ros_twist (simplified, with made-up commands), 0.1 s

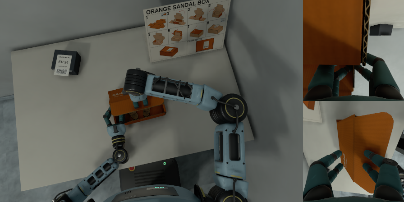R 475 -12 273, 9 1 -100, -99 -14 -9, 49, tips 18 -34 131, 19 31 131, -19 31 131, -19 -34 131. L 457 117 128, 99 9 -12, -9 100 1, 0, tips 19 8 129, 19 -5 125, -19 -5 130, -19 7 128. Base. Camera 251 -38 1118, 22 -3 -98, -13 -99 0

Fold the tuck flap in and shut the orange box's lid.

right_twist: {linear: {x: 0.004, y: 0.003, z: -0.093}, angular: {x: 0.00, y: 0.00, z: 0.00}}
right_gripper: {position: 0.052}
right_thumb: {thumb_x: 0.000, thumb_y: 0.000, thumb_z: 0.000}
right_index: {index_x: 0.000, index_y: 0.000, index_z: 0.000}
right_middle: {middle_x: 0.000, middle_y: 0.000, middle_z: 0.000}
right_ring: {ring_x: 0.000, ring_y: 0.000, ring_z: 0.000}
left_twist: {linear: {x: 0.000, y: 0.000, z: 0.000}, angular: {x: 0.00, y: 0.00, z: 0.00}}
left_gripper: {position: 0.000}
left_thumb: {thumb_x: 0.000, thumb_y: 0.000, thumb_z: 0.000}
left_index: {index_x: 0.000, index_y: 0.000, index_z: 0.000}
left_middle: {middle_x: 0.000, middle_y: 0.000, middle_z: 0.000}
left_ring: {ring_x: 0.000, ring_y: 0.000, ring_z: 0.000}
cmd_vel: {linear: {x: 0.000, y: 0.000}, angular: {z: 0.00}}
